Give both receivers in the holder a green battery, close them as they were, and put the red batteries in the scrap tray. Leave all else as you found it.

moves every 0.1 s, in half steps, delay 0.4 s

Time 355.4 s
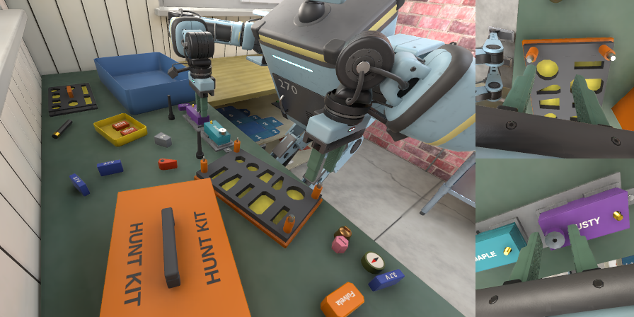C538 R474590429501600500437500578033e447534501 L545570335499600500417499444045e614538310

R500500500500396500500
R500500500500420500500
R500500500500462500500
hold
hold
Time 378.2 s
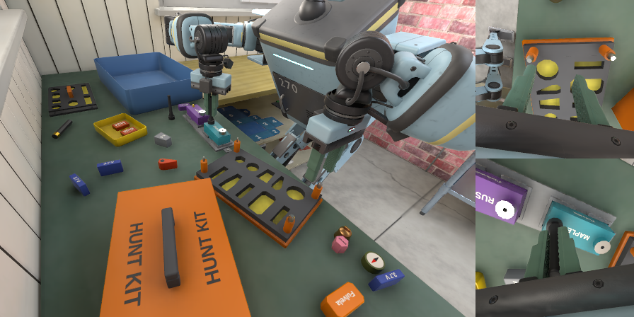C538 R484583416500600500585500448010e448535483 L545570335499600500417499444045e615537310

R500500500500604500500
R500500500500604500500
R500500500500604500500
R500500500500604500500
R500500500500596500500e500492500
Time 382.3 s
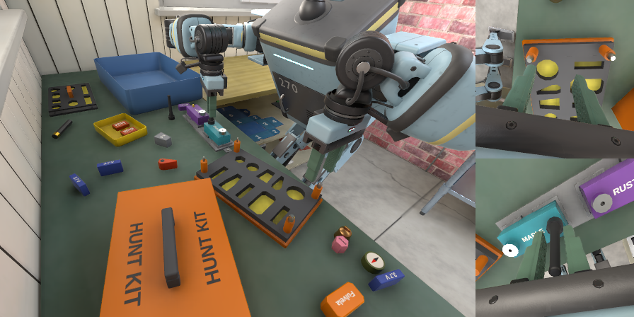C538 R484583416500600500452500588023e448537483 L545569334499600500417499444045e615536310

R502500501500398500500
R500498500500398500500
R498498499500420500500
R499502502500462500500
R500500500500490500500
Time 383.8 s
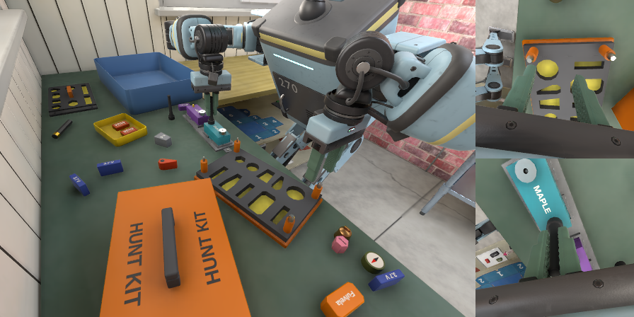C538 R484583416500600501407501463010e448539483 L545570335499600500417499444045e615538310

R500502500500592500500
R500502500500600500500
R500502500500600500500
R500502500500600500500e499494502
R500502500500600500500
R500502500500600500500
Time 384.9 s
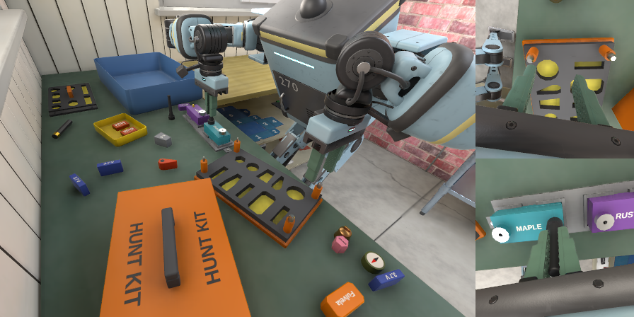C538 R484583416501600500453500588010e448538483 L545570335499600500417499444045e615537310

R500504500500600500500e500494500
R500504500500600500500
R500504500500600500500
R500504500500600500500
R500504500500600500500e501496498
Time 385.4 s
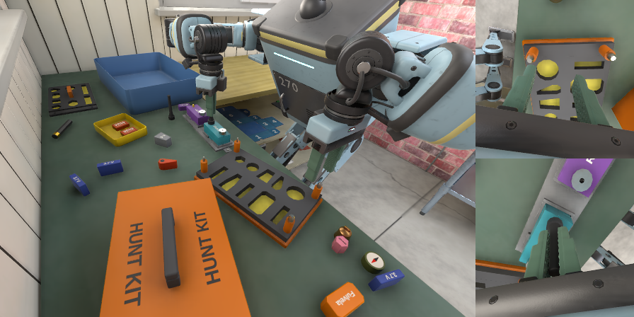C538 R484583416501600500546500589010e448537483 L545570335499600500417499444045e615537310

R500506500500600500500
R500506500500600500500
R500506500500600500500
R500506500500602500500e501496498
R500506500500596500500
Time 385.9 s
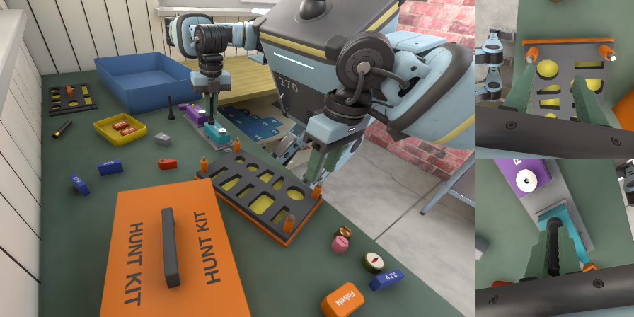C538 R484583416500600500599500514010e448536484 L545570335499600500417499444045e615537310

R500506500500584500500
R501506503500570500500
R501506503501558498500e499498502
R502506501501540498500
R502506501
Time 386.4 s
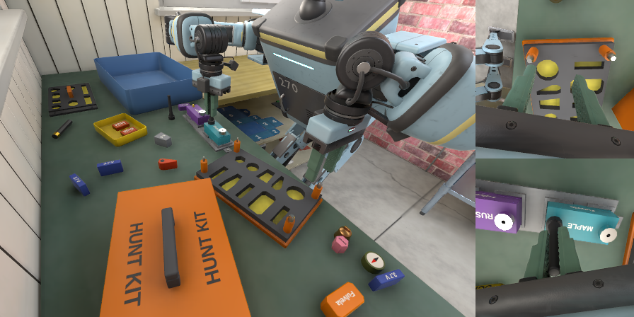C538 R483583415500600500572500430011e448535483 L545570334499600500417499444045e615537310

hold
hold
R502506501500546500500
R502506501500582500500
R500506500500560500500
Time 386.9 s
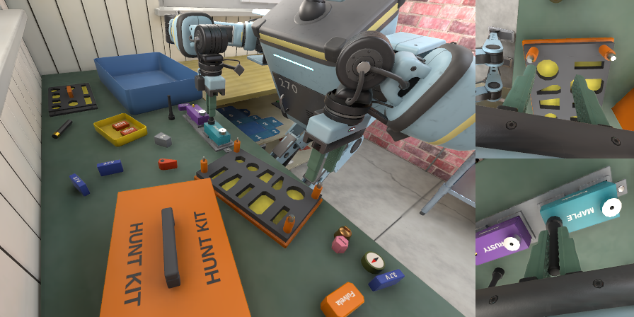C538 R483583416500600500542500409010e448534484 L545570335499600500417499444045e615538310

R500506500500522500500
hold
hold
R498506499500502500515
hold
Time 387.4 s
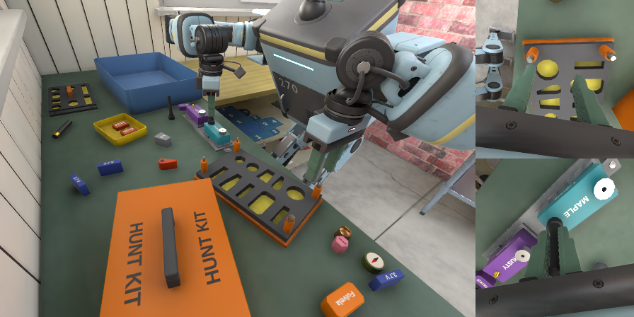C538 R484583416500600500504500400011e448534483 L545570335499600500417499444045e615538310

R500504500500500500500
hold
R500498500
R500482500
R500462500e503472499
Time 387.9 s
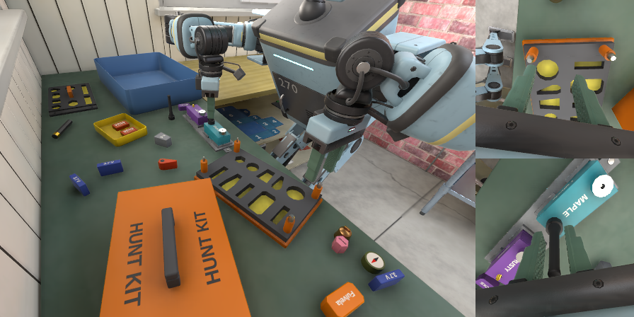C538 R483584416500600500502500400025e448535483 L545570334499600500417499444045e615538310

R500436500
R499416502500498500500
R490424509501490498500
R476444514500476500500
R460474522500452500500
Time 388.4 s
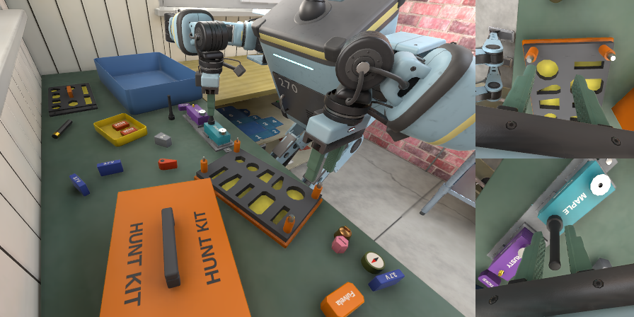C538 R484578416500600500503500400025e448529483 L545569334499600500417499444045e615537310

R450496530500428500500e496492549 Le500498500
R447510531500414500500e496496553
R447514531500408500500e497510547
R449518532502406501500
R450516530502406501500
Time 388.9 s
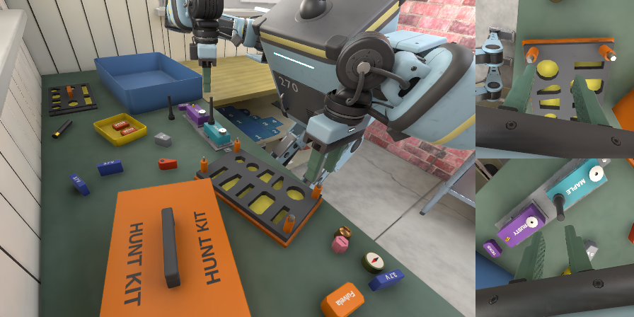C538 R477563419500600500530500405025e448524491 L545570334499600500417499444045e615537310

R448516529500406500500
R450518530500406500500
R450518530500406500500e503512538
R450518530500410500500
R448518529499420502500
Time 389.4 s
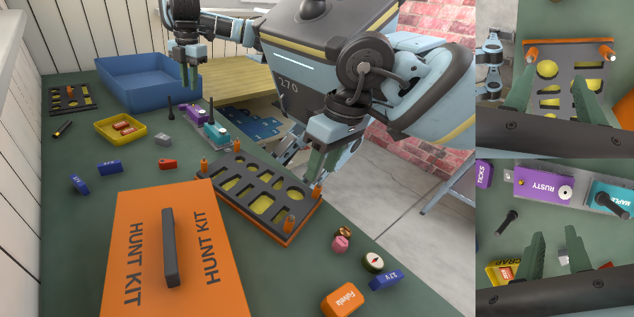C538 R463567428500600500592500462025e447530503 L545570334499600500417499444045e615537310

R450520528500434500500
R464520521500458500500
R479518513500480500500
R491512505
hold
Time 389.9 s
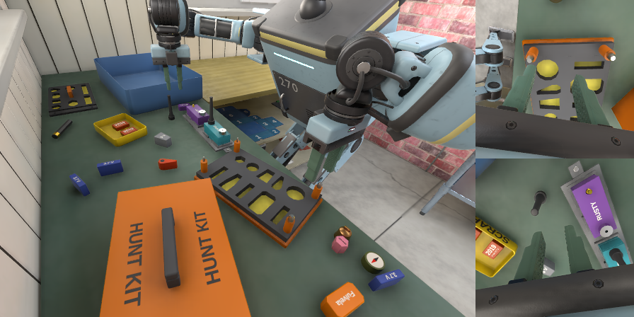C538 R448572436501600500591499541025e448534512 L545570335499600500417499444045e615537310

hold
hold
R500500500
R500502500e498510499 Le496510498
R500516500
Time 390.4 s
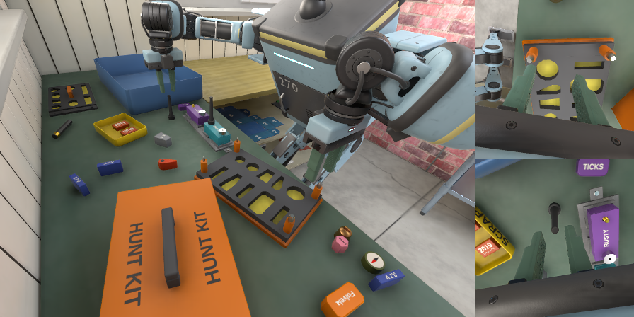C538 R444576439501600500584499554025e449536514 L545570334499600500417499444045e615537310

R500532500
R498554499
R500574500
R500564500
R500544500499500502500
R500526500
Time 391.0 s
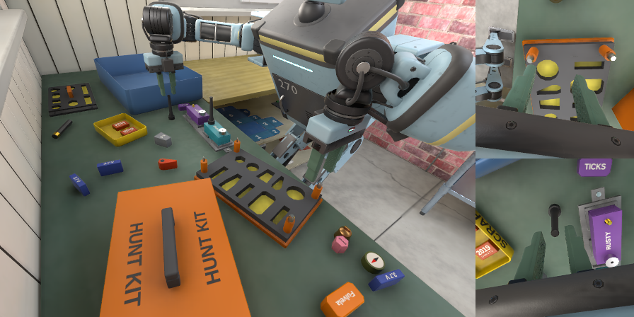C538 R444581439501600500584499554025e448540515 L545570335499600500417499444045e615538310

R500514500
R500506500
hold
R500500500
hold
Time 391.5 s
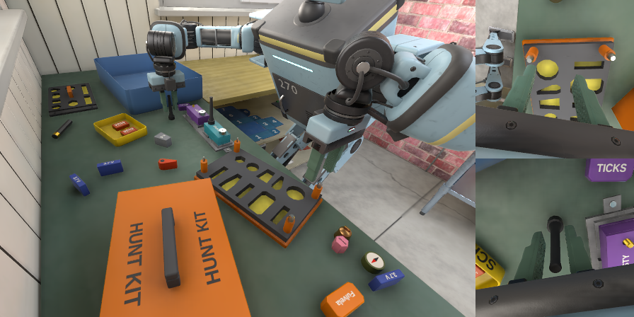C538 R444594439500600500584500554025e449545515 L545570335499600500417499444045e615538310

R500500500500500500475
hold
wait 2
R500498500
R500484500500498500500
R500470500500490500500
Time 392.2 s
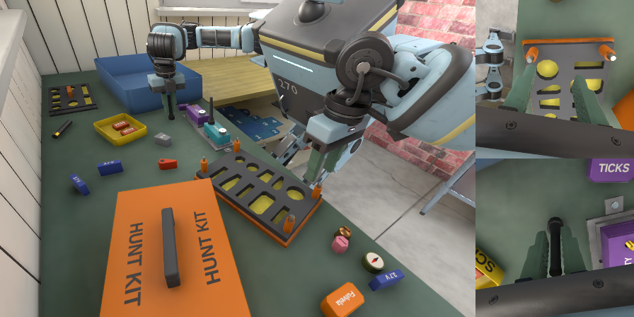C538 R444594439500600500584500554011e449545515 L545570335499600500417499444045e615538310

R504458502502464501500e498476499
R507454503502438501500e498474495
R510456502500422500500e499480497
R512460503501416498500e499484497
R514462504500414500500e500486500
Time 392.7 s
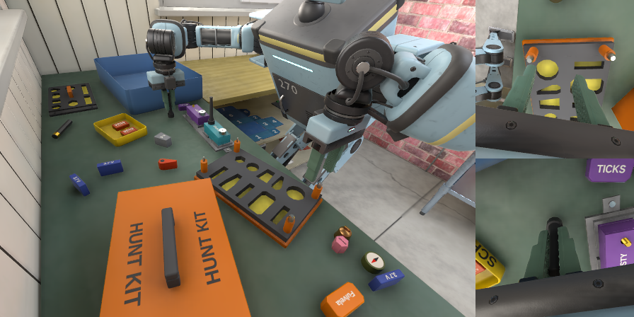C538 R444590439500600500580500559010e449542515 L545570335499600500417499444045e615538310

R515466505500412500500e500490504
R519468506500412500500e501486503
R523470508500412500500
R525472509500412500500
R527476508501412498500
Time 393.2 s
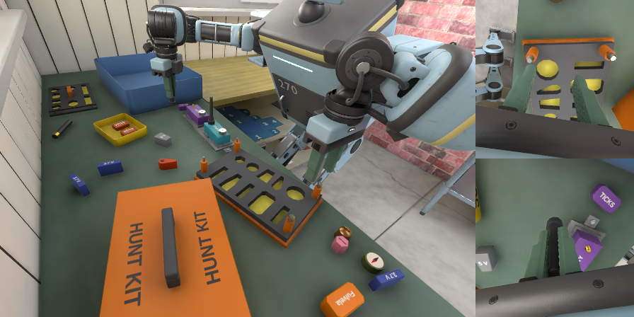C538 R448578440500600500517500599010e449538515 L545570335499600500417499444045e615538310

R529478508500412500500e502482505
R531482509500410500500e503474512
R533486510500410500500e502486510
R535494511500414500500e501500507
R529512508501422498500e500508509
